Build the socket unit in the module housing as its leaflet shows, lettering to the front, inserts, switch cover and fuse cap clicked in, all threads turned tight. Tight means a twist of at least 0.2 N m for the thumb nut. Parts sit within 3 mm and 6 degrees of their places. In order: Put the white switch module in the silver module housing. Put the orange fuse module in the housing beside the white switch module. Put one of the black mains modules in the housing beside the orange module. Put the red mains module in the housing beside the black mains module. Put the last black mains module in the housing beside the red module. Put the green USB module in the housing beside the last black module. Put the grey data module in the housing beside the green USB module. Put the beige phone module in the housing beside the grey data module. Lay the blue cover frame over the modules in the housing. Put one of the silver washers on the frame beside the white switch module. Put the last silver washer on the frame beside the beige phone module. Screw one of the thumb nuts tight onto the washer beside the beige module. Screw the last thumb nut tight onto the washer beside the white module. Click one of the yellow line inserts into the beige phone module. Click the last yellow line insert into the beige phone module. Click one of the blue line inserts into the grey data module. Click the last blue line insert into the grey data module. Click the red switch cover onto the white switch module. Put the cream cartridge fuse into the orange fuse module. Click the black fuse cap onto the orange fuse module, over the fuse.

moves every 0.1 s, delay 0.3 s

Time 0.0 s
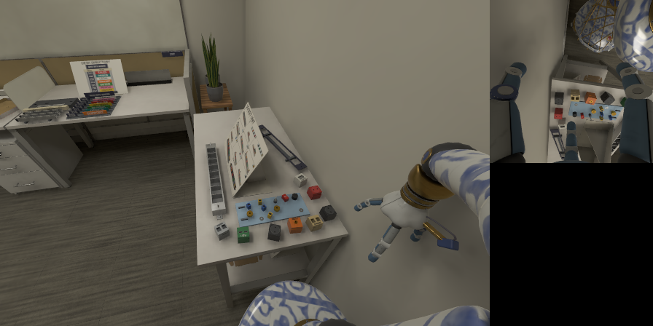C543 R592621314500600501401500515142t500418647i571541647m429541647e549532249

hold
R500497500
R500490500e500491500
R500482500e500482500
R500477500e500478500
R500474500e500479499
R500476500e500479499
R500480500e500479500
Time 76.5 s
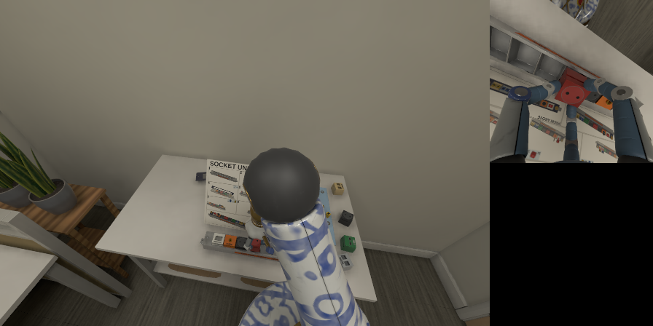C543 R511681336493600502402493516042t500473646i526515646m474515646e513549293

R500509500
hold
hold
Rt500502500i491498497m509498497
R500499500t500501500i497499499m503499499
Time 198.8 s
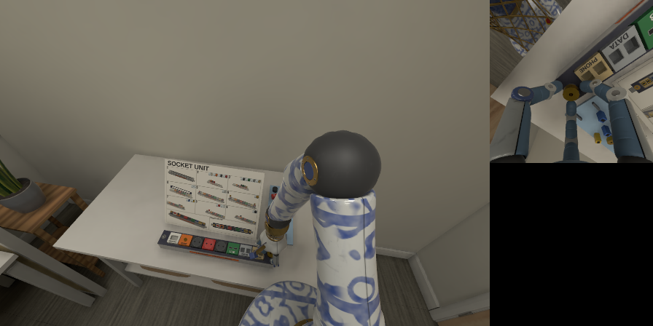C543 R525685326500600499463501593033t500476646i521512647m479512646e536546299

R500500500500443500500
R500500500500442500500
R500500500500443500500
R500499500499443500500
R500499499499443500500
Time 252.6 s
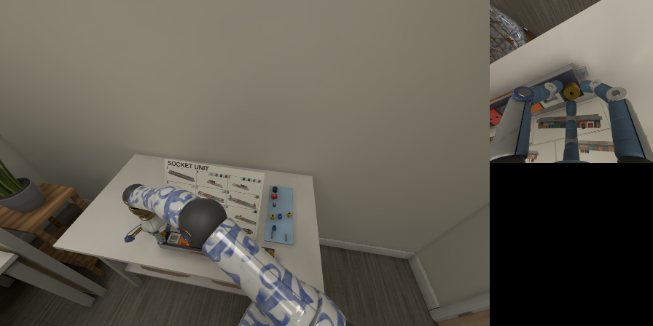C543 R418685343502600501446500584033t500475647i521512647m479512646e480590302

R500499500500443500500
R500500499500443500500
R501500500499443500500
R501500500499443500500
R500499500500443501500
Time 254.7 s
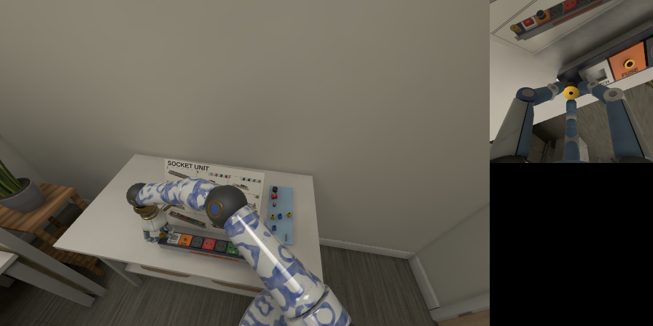C543 R418685343498600498537499407026t500480647i517510647m481511647e490595315

R500500500500526500500t500513495i485493493m512492493
R500500500500539500500t500515493i481492490m515490490
R500499499500550500500i481491490m516489490
R500499499500555500500t500515493i479491489m518488489
R500499500500557500500t500516492i477490487m520487487
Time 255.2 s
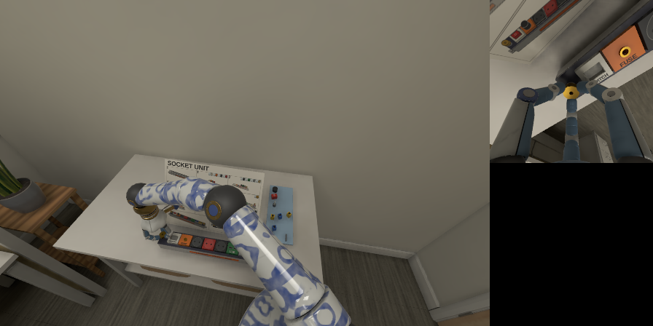C543 R418685343498600499512499401021t500481647i517508647m485510647e490594314

R500499500501556500500t500517491i477490486m521486486e494497494
R500499500501556499500
R500499500500557500500t500517492
R500499500500557500500
R500499500500556500500
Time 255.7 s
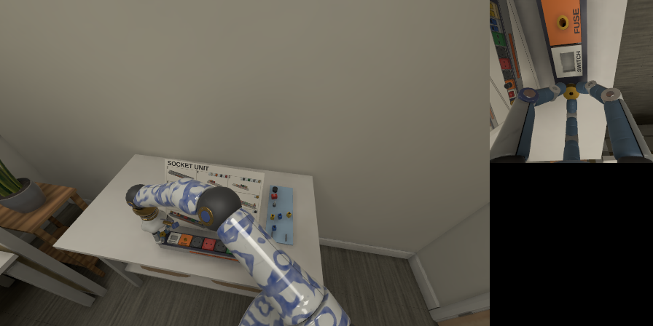C543 R418685343498600501422499437020t500482646i516507647m485510647e487591310

R500499500500556500500i476491487
R500499500501556500500
R501499500501556499500
R501499500500556499500
R501499501500556500500
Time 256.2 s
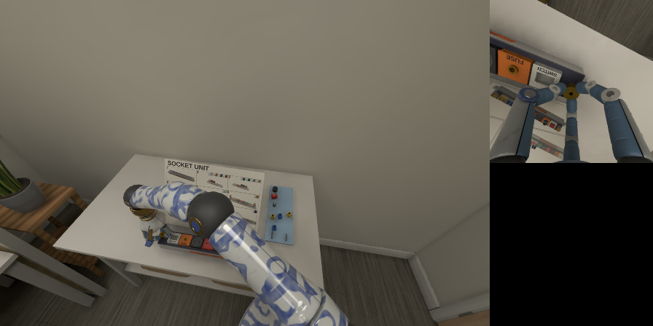C543 R418685343500600501407500538020t500482646i516507646m485510647e483590306

R501499500501557500500
R501499500501557500500
R501499500500557500500t500516492i475492486m520484486
R501499500500556500500
R501499500500556499500
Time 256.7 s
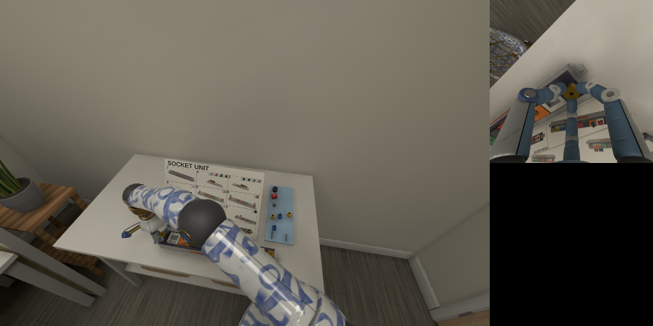C543 R418685343502600500499500600020t500483646i516508647m485510647e479591301

R501499500500557499500
R501499500501557499500i473496486m519482486
R501499499501557500500i472498486m517479486
R501499500500557500500i471499486m515477486
R501499500500555500500i474495486m512476487
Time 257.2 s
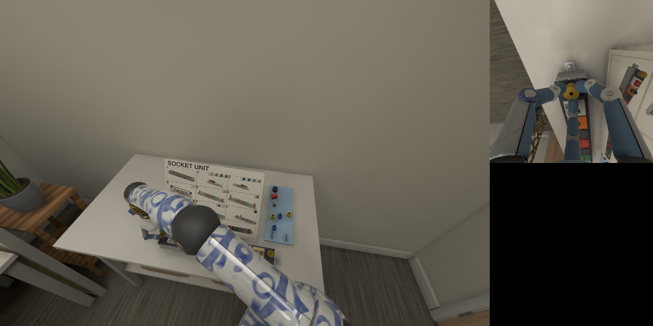C543 R418685343501600497586500550020t500483646i517505646m488513646e476592297

R500499500500543499500
R499499497500529499500t501518491i479497489m511473486
R498499497500515500500i478500489m510470486
R498499497500505500500
Rt501518491i478502489m508470487
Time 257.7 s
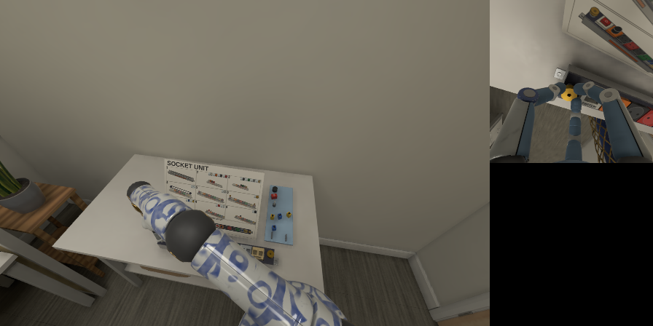C543 R418685344499600497594500466018t500481647i513505645m491516645e475591295

hold
Rt501515494i488496494m505479492
Rt500505498i498496499m502495498
R497499498500499501500t500500499i503498501m499501500
R497498498500496501500t500499500i503498501m498501501
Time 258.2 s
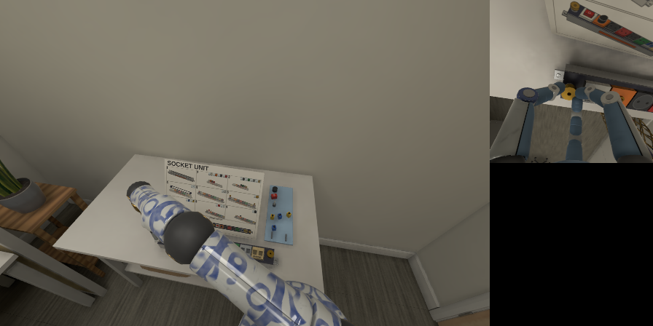C543 R418685344500600497589499454017t500480647i507511644m494515644e474591294

R498496498500492501500t500498500i503498500m496501501
R499494499500485500500t500497500i503498500m496501501
R500492500500481500500t500494500i507501500m492502501
R501490500500487501500t500497500i508502501m490499502
R501489500m490497502
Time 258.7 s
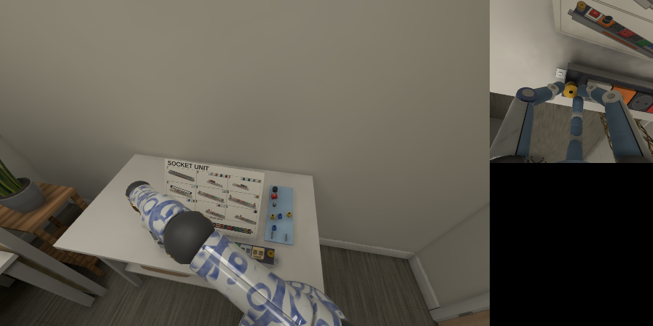C543 R418683344499600497591500459021t500479647i512512646m493516644e475590294

R500493500500499500500m493496501
Rt500500499m495497500
Ri501500500m497499500
hold
R502499500t500502500i499499500m501499500
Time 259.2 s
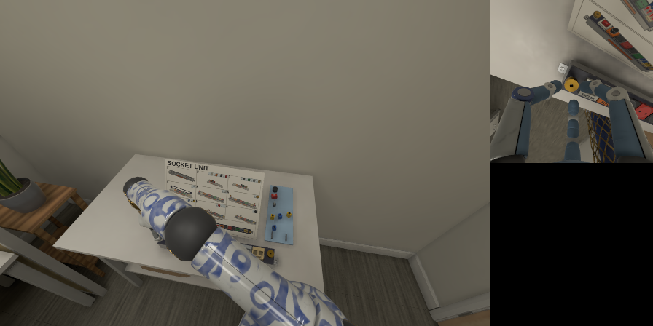C543 R418679344499600497597501477033t500475647i520512646m481514646e476587294

R508498500500499500500t500504499i495497498m504497499
R517496499500497500500t500501500i499499500m500499500
R530494499500494500500t500503499i496497499m504497499
R543493499500492500500t500509497i490494496m510494496
R554493498500491500500t500501500i499499500m502499500
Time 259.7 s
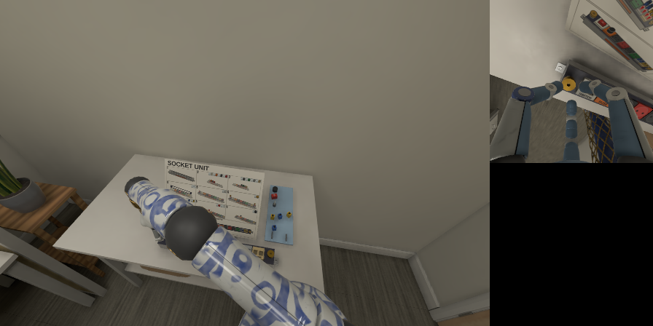C543 R420679344499600497598501478029t500477646i519511646m481511646e477586294

R562493498500490500500t500497502i504503502m496502502
R565493498500489499500
R565493498500488499500
R565493498500488499500t500499500
R566493498500489499500
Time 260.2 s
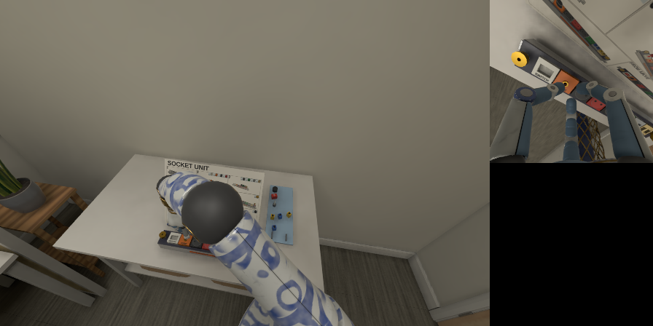C543 R447675343498600498600502494025t500479646i517510646m483510646e489566293

R565493499500489499500i501500500
R565493499499488499500
R566493498499488499500
R565493498500489499500
R564494500500489499500
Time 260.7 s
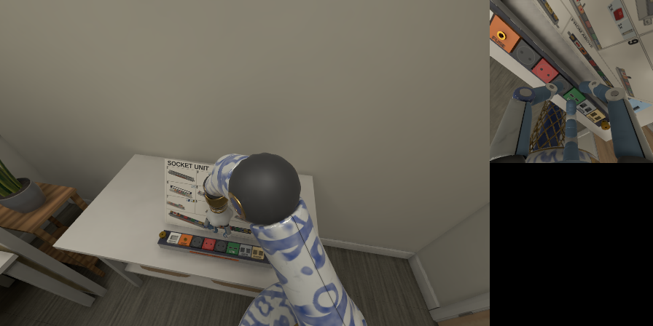C543 R486671342499600499598501518030t500477647i520511647m480511647e512549292

R565495503500489499500
R565497508500489499500
R563500514500489499500
R558505524500489499500
R552510534500490500500
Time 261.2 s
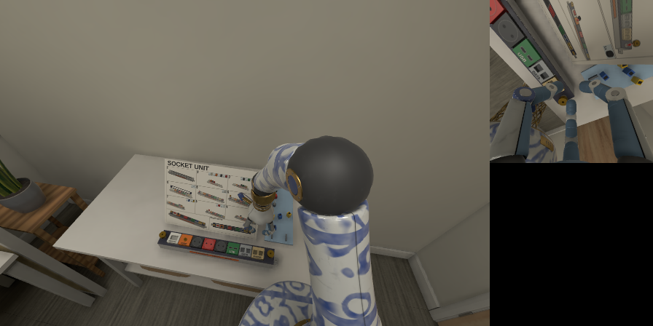C543 R522669344499600500592501538030t500477647i520511647m480511647e529543292

R541516544500492500500e522523536
R530521550500493499500
R522524546501495499500
R515525538501496499500
R509522523
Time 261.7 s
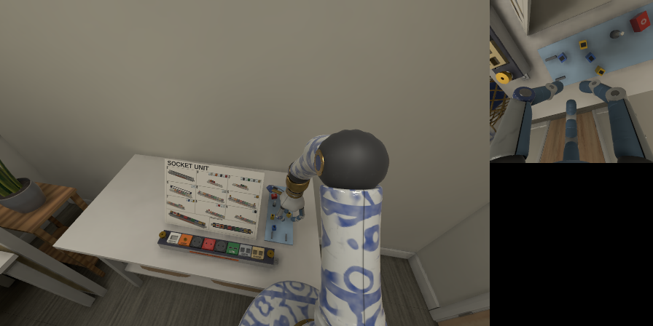C543 R547675363500600499584501554030t500477647i520511647m480511647e541553308

R503517511502499500500
R500510503
R499504501501500500500
hold
hold
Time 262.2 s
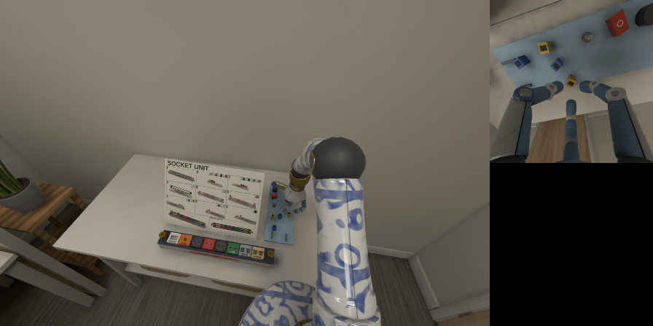C543 R552685374500600500582500557030t500477647i520511647m480511647e544563318

R500500500
hold
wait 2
R500507499t500505500i496498500m505498500
R500515499
R500517499t500505500i495498500m505497500
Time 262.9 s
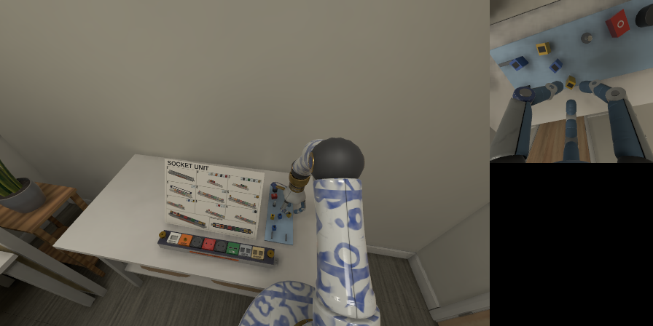C543 R552686374500600500582500557030t500477647i520511647m480511647e544564319

R500514500t500505500i495497500m505497500
R500508500t500505500i495497500m505497500
Rt500505500i495497500m505497500
Rt500502499i496498498m504498498
Rt500505497i492495495m508495495
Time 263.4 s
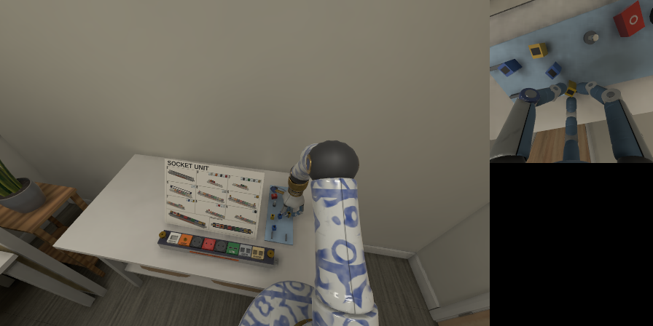C543 R552693374500600500582500557017t500484647i515509647m486508647e544567322

Rt500507495i490494493m510494493
Rt500507496i490494494
Rm509495495
R500497500
R500493500
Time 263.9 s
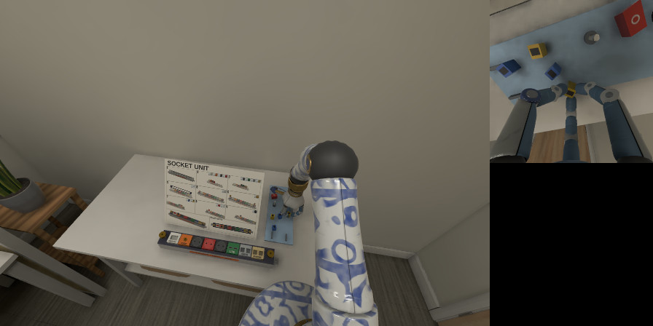C543 R552693374500600500582500557014t500485646i514508646m488507646e544568322

R500488500
R500482499
R500470500
R500457499
R501447499
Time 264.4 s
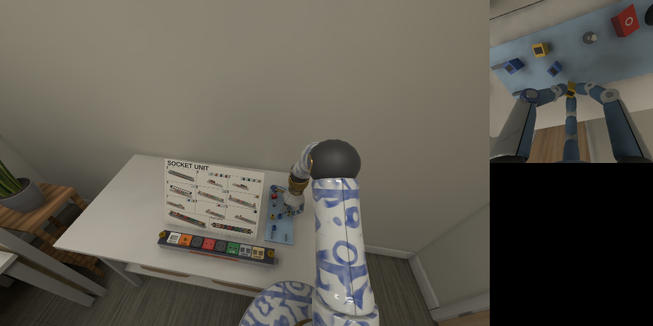C543 R552689374500600500582500557014t500485646i514508646m488507646e544566321

R499443497500501500500
R489453485500507500500
R477468470499514500500
R468489459499519500500
R464505452499523500500
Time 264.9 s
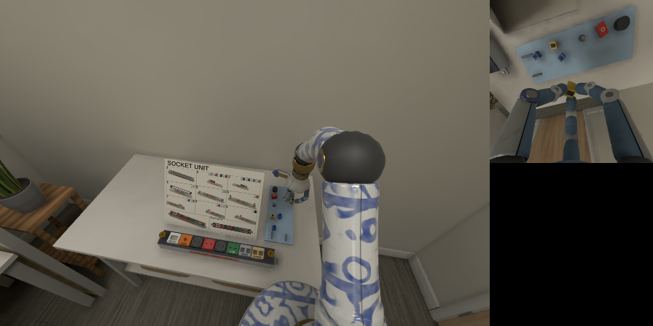C543 R551664373500600501583499556014t500485646i514508646m488507646e543553309

R462511450499524500500
R462512450499524500500
R463514450499524500500
R464517452499523500500
R470522460499519500500
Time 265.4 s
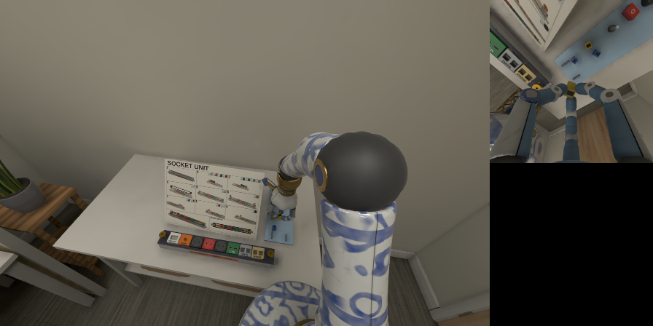C543 R531663346500600501599500515014t500485646i514507646m488507646e533541289

R478525470499514501500
R488522483500508501500
R495517493500503501500
R499510498
R500504500
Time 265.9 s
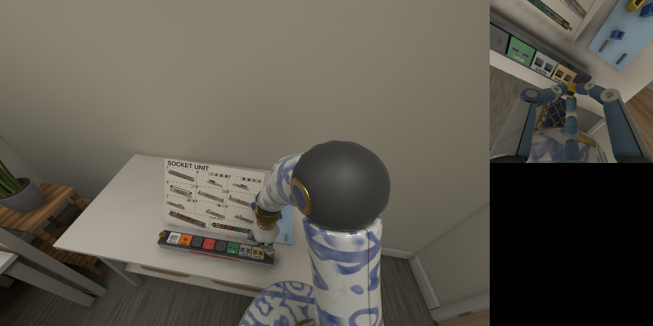C543 R517673328500600500599500485014t500485646i514507646m488507646e526540285

R500501500500500500500
hold
Ri490496495m508495496
hold
hold
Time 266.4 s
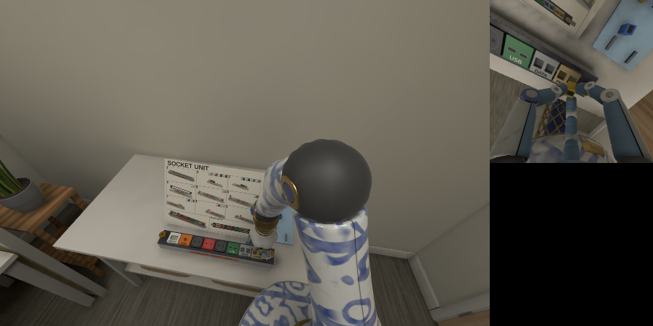C543 R516677327500600500599500483014t500485646i514507646m488507646e524542289

R501501500501503500500
R501503500501506500500
R501504500501507500500
R500505500502507499500
R500506500
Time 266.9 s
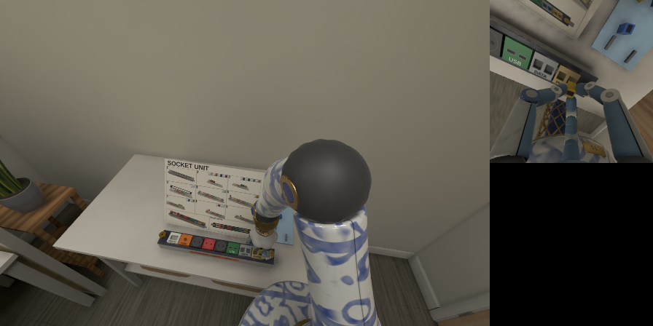C543 R517677327500600501598500480014t500485646i514508646m488507646e524542289

R500507500500501500500
R501507500
R501507500
hold
hold
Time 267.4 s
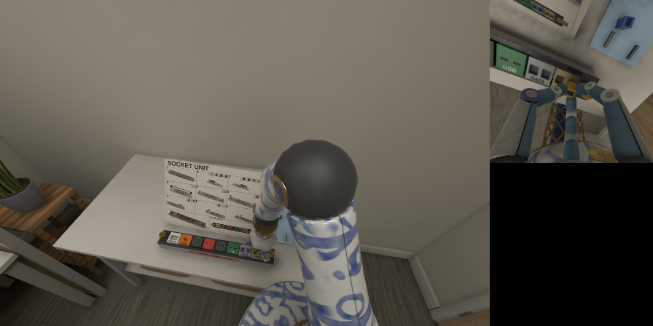C543 R517681327501600502596500473014t500485646i514508646m488507646e522544291

R500500500
hold
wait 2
R500503500t500511494i485491491m513492492
R500507500t500516492i479488487m519489488
R500508500
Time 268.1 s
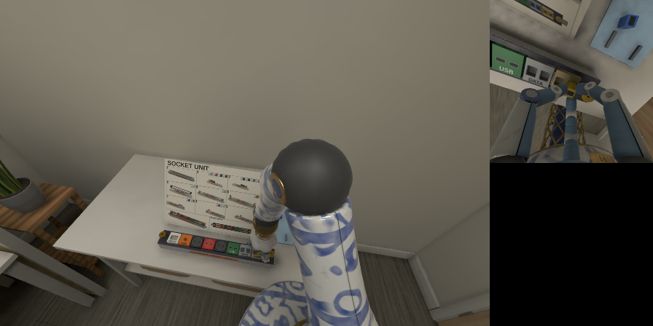C543 R517682327501600502596500473014t500485646i514508646m488507646e522545292

R500507500i479488486m519489488
R500506500
R500508500
hold
Ri480488487m519489487
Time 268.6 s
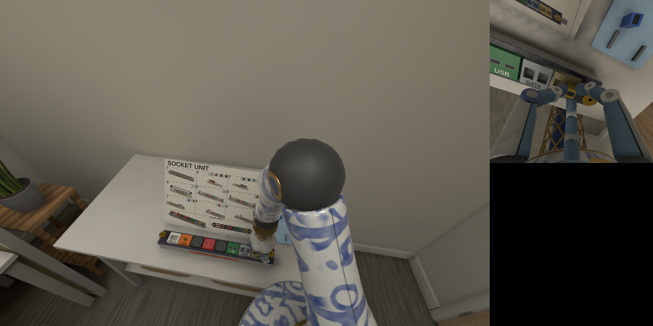C543 R517685327501600503596500473013t500486645i513508646m489507645e521547295

R500502500
R500499500
R500497500
R500495500
Rt500514493i482489489m517490489
R500496500t500516492i480488487m519489488
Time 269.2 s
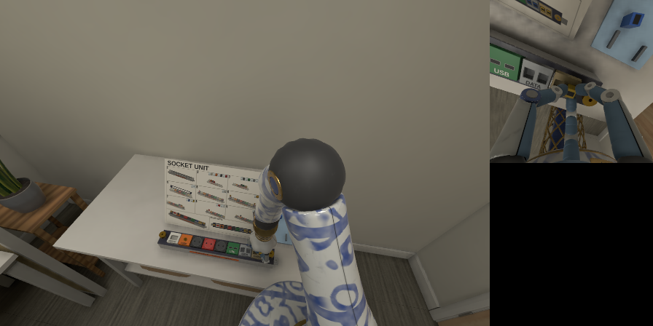C543 R517685327501600502596500473013t500486646i513508646m489506645e521546294

hold
Ri479488486m520489487
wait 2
Rt500508496i489493494m510494494
R500496500t500499500i500499500m500499500
Ri501500500m499500500
Rt500499500i501500500m499501500
Rt500498499i502500499m499502499
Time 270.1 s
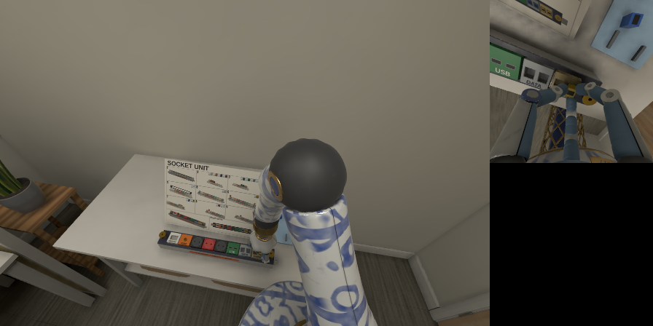C543 R517684327501600502596500473014t500486646i513509646m488507646e521546294

Rt500497499i502501499m498502499
Rt500494500i505503500m495504500
Ri504502501m495503501
Rt500496501m496502501
hold
